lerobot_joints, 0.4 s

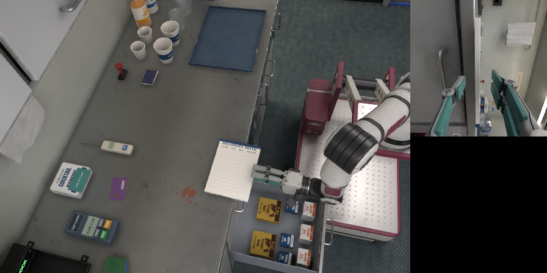R joints 34 63 0 130 59 -97 101, 516 -427 927, -5 -100 0, 0 0 100, 47. Torso joints 435. Camera 1016 -366 2047, -47 -21 -86, -24 96 -10
{"j1.pos": 34.1, "j2.pos": 63.0, "j3.pos": 0.3, "j4.pos": 129.8, "j5.pos": 59.4, "j6.pos": -96.7, "j7.pos": 100.9, "grip.pos": 40, "t1.pos": 435.3}

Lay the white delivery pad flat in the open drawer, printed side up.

{"j1.pos": 35.8, "j2.pos": 62.9, "j3.pos": -1.9, "j4.pos": 127.6, "j5.pos": 56.1, "j6.pos": -94.2, "j7.pos": 99.3, "grip.pos": 37, "t1.pos": 435.3}
